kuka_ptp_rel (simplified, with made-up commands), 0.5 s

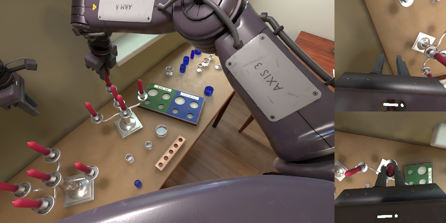R joints 110 -14 -128 49 -50 37 -65, 628 114 1073, 16 21 -97, 79 -62 0, 17. L joints 126 48 -136 89 -73 24 -130, 523 350 1070, -1 0 -100, -97 -25 1, 30. Torso joints 804. Base. Camera 126 -13 1503, 54 -13 -83, -23 -97 0

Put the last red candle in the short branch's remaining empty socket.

R: PTP_REL {A1 -0.01, A2 -0.28, A3 -0.13, A4 -0.29, A5 -0.06, A6 0.27, A7 -0.02}
R: GRIP(32.1)
L: PTP_REL {A1 0.03, A2 0.10, A3 -0.03, A4 0.05, A5 0.01, A6 -0.03, A7 -0.04}
